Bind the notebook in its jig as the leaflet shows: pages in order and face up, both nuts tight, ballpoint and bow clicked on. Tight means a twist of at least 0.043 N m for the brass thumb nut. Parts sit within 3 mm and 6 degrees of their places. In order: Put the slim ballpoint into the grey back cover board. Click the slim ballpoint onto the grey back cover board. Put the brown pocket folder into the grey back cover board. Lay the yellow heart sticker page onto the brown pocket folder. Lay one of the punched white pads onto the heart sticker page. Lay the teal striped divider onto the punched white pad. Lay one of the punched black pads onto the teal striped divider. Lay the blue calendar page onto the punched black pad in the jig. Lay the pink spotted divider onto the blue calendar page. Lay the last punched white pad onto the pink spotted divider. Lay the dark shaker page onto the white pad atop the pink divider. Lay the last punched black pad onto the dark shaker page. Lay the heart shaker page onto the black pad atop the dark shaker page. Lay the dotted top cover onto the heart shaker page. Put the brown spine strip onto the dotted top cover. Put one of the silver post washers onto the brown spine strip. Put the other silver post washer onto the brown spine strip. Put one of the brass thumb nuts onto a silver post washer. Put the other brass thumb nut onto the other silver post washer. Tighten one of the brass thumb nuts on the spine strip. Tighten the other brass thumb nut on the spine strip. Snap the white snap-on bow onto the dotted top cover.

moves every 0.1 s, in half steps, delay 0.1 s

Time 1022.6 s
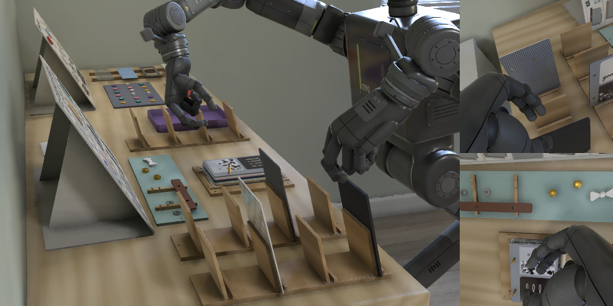C519 R488596589572556458439579501027t515526624i523567626m506568626r490540566l479539559e503536681 L547590482506592538594482530025t515473625i523433626m506433625r490460566l478461560e636573486

R532440465471492559500e543432530
R533440467471492559500e546434528
R533444470472492556500e548436517
R528452473475492547500e545442507
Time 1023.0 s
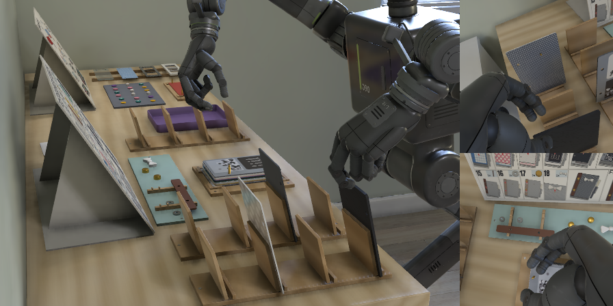C519 R493585582549571450414548484027t515526624i523567626m506568626r490540566l479539559e511523686 L548590481506593537594482530025t515473625i523433626m506433625r490460566l478461560e637573486

R523464480482494535500
R512480490489498519500
hold
hold
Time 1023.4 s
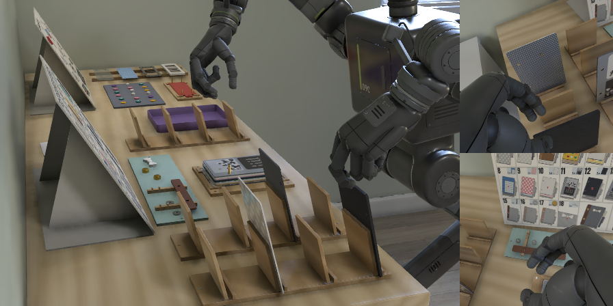C519 R496581579538574444408531478027t515526624i523567626m506568626r490540566l479539559e516517686 L548590481506593537594482530025t515473625i523433626m506433625r490460566l478461560e637573486

R499498503
hold
L502508506t500493500i500506500m500505500
L503526512
